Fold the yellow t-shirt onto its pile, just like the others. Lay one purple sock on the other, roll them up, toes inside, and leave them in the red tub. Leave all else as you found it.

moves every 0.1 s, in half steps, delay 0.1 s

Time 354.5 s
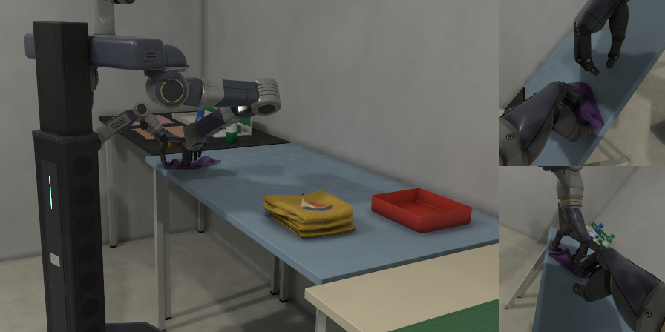C515 R445632757493591542487458590020t515529624i521564625m504565625r487565622l472567609e512560677 L429639779510600501401510493050t515486624i521421625m504421625r488421622l473419609e347624733

L496498499499500498500t500496500i500504500m500504500r500504500l500504500
L493498498501500496500t500488500i500512500m500512500r500512500l500512500
L491498498500500494500t500488500
L493498498t500496500i500501500m499500500r500505500l500504500
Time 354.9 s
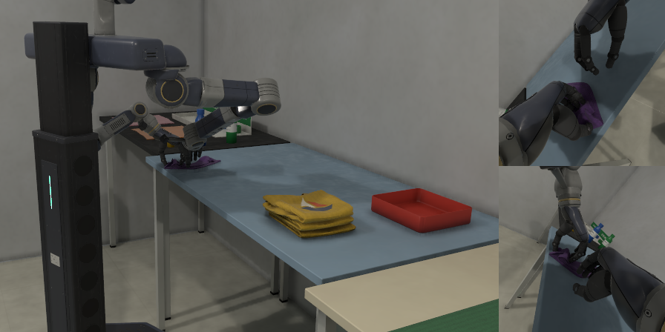C515 R445632757493591542487458590020t515529624i521564625m504565625r487565622l472567609e512560677 L429638779512599501401512493036t515479624i521428625m504428625r488428622l472426609e348624732

L493500498501500496500t500499500i500502500m500502500r500503500l500502500
L491500496501500496500m500501500r500505500l500504500
L491500496501500496500t500495499i500505499m500504499l500506500
L493500498501500496500t500499500i500501500m500501500r500501500l500502500
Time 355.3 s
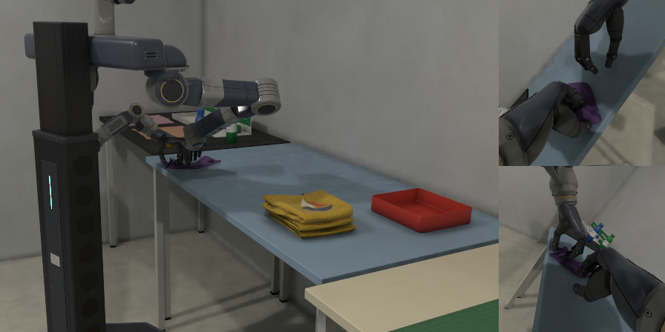C515 R445632757493591542487458590020t515529624i521564625m504565625r487565622l472567609e512560677 L427638779515599501401516493030t515476624i521432625m504431625r488434622l472432609e349625727

L494500500500500494500t500496500i500502500m500501500r500502500l500502500
L494498500t500499501i500500501r500497500l500497500
L495498497499500498500t500497500i500501500r500502500l500502500
Lt500501500r500497500l500497500
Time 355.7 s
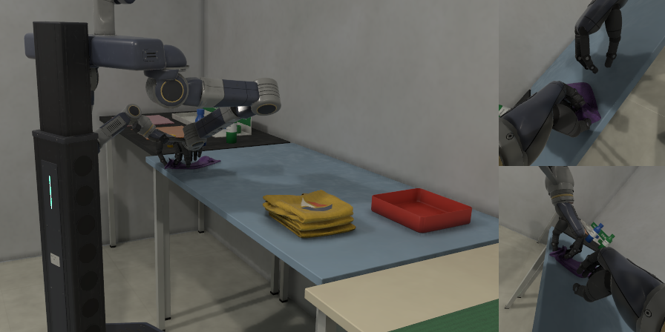C515 R445632757493591542487458590020t515529624i521564625m504565625r487565622l472567609e512560677 L426638779519598502402519493025t515473624i521433626m504433625r488435622l472433609e350626723

Lt500501500
hold
hold
hold
L502498499499500511500t500496500i500504500m500504500r500505499l500505500
